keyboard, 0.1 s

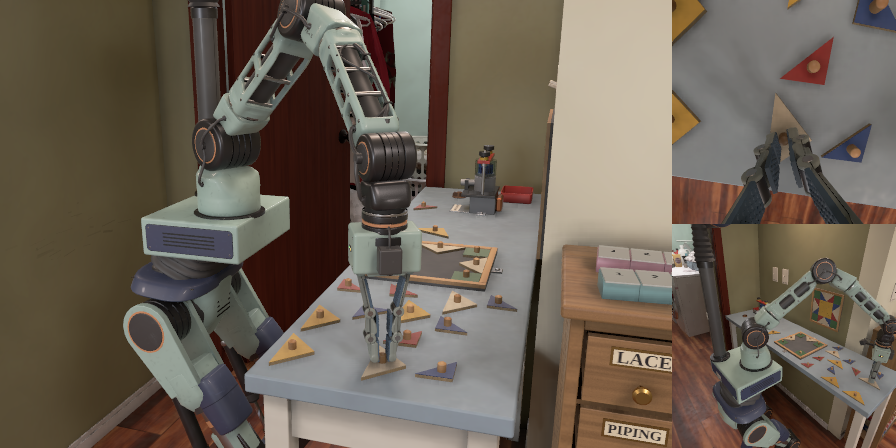R 67 430 883, 0 100 0, 99 0 11, 12. Base. Camera 461, 0 27 96, 100 0 0

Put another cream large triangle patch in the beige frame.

> r6 w1 x12
